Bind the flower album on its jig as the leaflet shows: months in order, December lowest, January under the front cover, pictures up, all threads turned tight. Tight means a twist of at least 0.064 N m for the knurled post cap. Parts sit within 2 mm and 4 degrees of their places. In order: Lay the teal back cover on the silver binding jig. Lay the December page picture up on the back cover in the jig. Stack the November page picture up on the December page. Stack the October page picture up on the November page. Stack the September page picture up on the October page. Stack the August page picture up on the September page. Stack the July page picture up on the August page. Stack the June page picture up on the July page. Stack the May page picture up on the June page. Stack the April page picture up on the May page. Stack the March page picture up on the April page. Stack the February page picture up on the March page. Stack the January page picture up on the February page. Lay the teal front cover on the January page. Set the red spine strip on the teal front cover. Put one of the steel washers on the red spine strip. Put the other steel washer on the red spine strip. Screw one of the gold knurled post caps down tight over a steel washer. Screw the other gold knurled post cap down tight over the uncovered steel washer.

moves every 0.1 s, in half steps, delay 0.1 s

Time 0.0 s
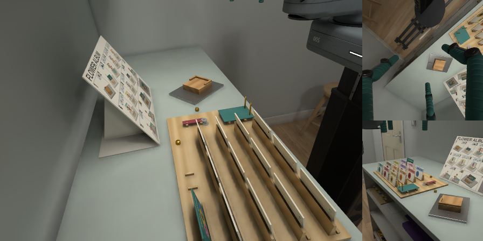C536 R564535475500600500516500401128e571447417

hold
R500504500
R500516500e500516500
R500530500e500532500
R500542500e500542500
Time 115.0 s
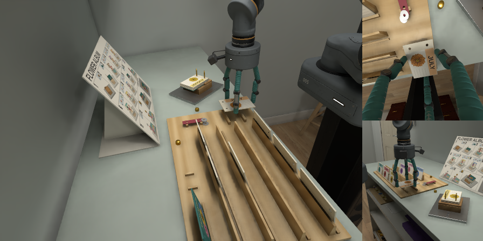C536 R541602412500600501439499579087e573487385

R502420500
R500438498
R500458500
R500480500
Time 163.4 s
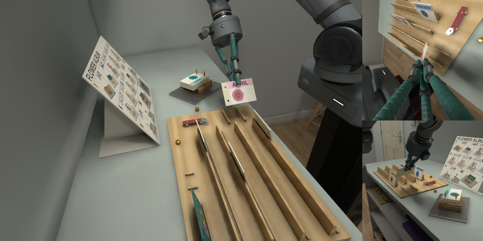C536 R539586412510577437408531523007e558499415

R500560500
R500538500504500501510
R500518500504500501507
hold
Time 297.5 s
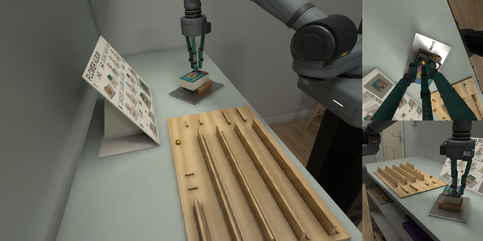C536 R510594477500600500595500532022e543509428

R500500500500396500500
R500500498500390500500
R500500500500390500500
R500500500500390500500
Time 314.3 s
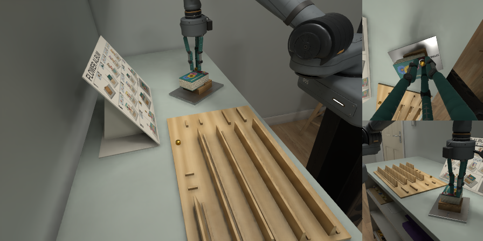C536 R510595477500600500523500597021e543506429

R500500500
hold
hold
R500500500500506502500
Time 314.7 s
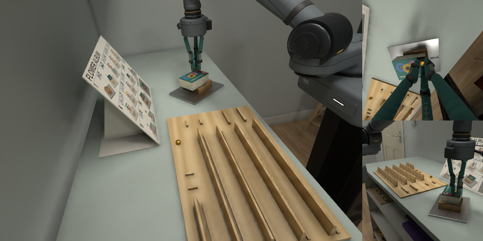C536 R510595477500600500521500598015e543506429

R500500500500528502500
R500500500500548500500
R500500502500556500500
R500500502500554500500
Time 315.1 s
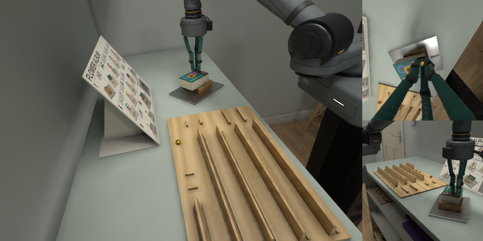C536 R510595477500600500543500590014e543507429

R500500502500540500500e500510500
R500500502500524500500
R500500502500512500500
hold
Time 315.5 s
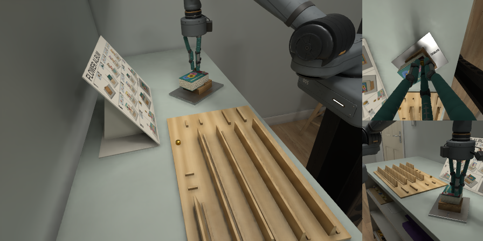C536 R510595477500600500563500577015e543508429

hold
R500500500502516500500
R500500500502532500500
R500500502500530500500
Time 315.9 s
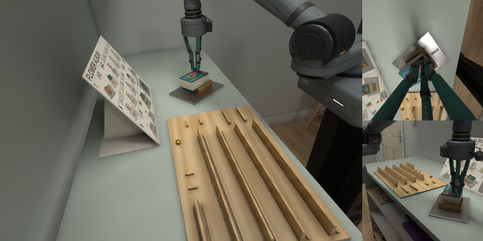C536 R510595477500600500571500570015e543508428

R500500502500520500500
R500500502500510500500
hold
hold
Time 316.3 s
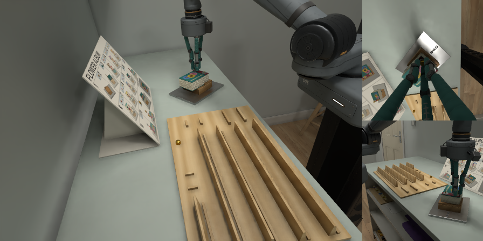C536 R510595477500600500579500561014e543509429

R498500500500500500512
hold
hold
hold
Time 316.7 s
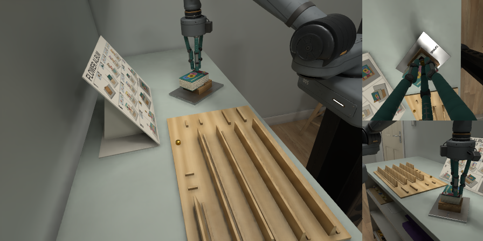C536 R510595477500600500579500561025e543509429

hold
hold
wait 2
R499480496500496500500
R498462484500488500500
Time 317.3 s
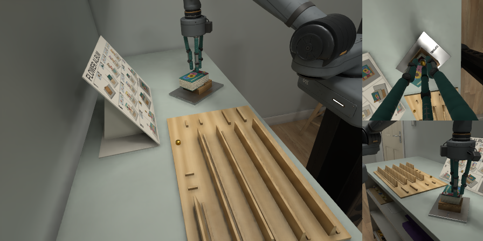C536 R510595477500600500579500561026e543509429

R491470449500460500500
R482488410500428500500
R475498388500412500500
R474500384500406500500
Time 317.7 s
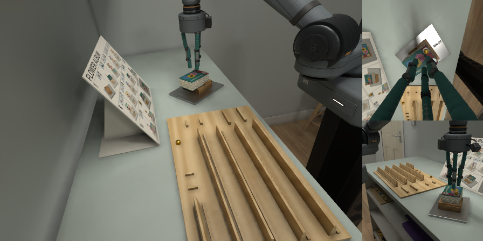C536 R507589466500600500557500582026e544503420

R476500384500404498500
R476500384500404498500
R476500382500406500500e506490427
R476500382500406500500
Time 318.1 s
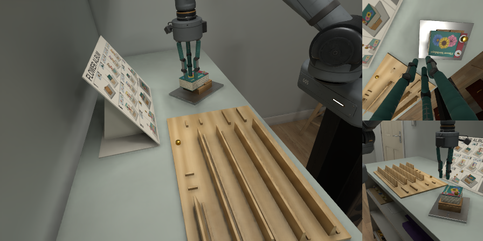C536 R501589438500600501480499598026e546497399

R476500382500404498500
R474500384500404498500
R474500384498406498500
R476500382498406500500
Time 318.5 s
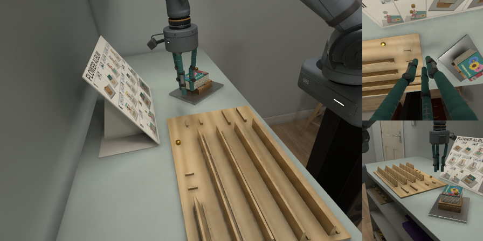C536 R496589415500600501426499567026e546495388

R474500382498404500500
R475504386498406500500
R479526402500420500500
R483548422500436500500
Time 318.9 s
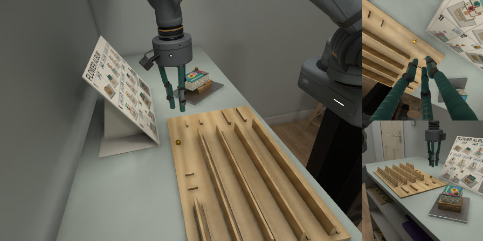C536 R489590387500600501400500493026e543495373

R490562455498464500500
R496564486
R500550502498500502500
R500530502
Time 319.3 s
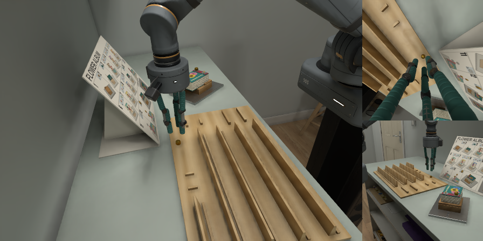C536 R488602378501600501404501471026e540500370

R500514500
hold
hold
hold
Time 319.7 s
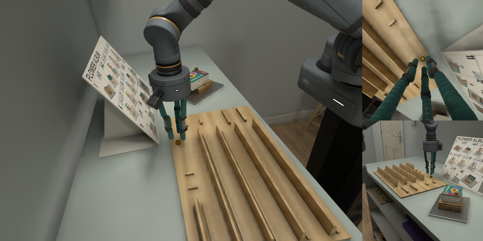C536 R488606379500600500404500471026e539502370

hold
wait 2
R498512500e498516498
R496522501
R498524498
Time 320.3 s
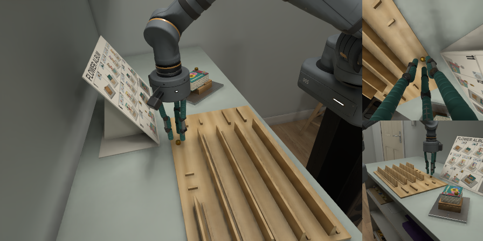C536 R487608379500600500404500471026e539503370

R498520498
R500518500
R500514500
R500508500
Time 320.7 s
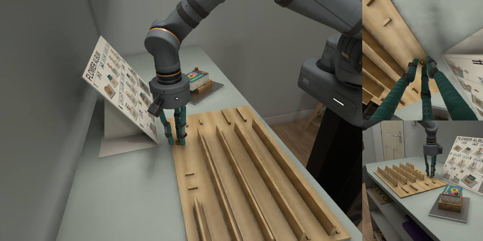C536 R487612378500600500404500471026e537506370

hold
hold
R500500500500500498474
hold
hold
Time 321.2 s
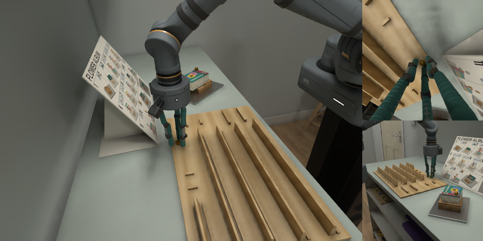C536 R487613378500600500404500471026e537506370

R500500500
hold
hold
hold
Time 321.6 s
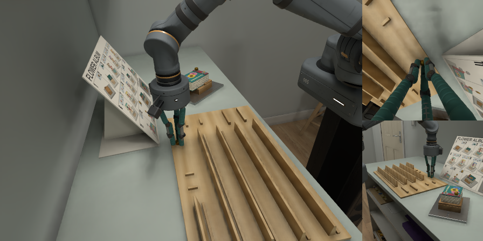C536 R487613378501600500404501471015e537507370

hold
hold
hold
R500478500
R500450502
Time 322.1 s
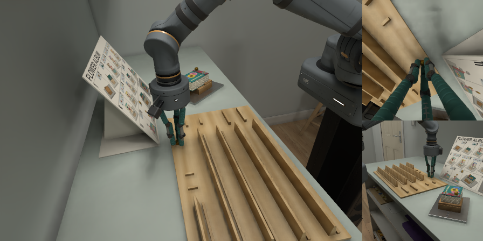C536 R487613378501600500404501471014e537507370

R503420504500498500500
R505404509500490500500
R512416531500468498500
R520440556500446498500
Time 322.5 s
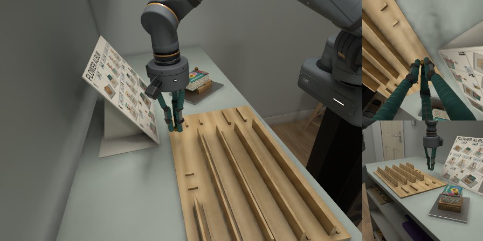C536 R487597379499600500405499468014e542498371

R524468571500432498500
R527488577500426498500
R525496577500424498500
R525496577500424498500
